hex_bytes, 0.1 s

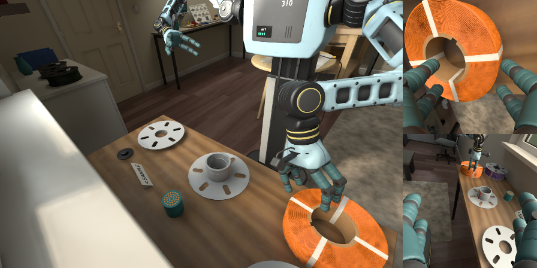R -89 177 826, 48 29 -83, -80 -23 -55, 112, tips 19 -66 131, 19 66 131, -19 66 131, -19 -66 131. L 215 385 257, 19 93 -32, -46 38 81, 71, tips 19 44 131, 19 -44 131, -19 -43 131, -19 43 131. Camera 478, -6 60 80, 100 9 0

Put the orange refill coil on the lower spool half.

8008008008008008000008008008008008008008008008008008008007FE82E8768008008005CA800800800800800800800800800800800800
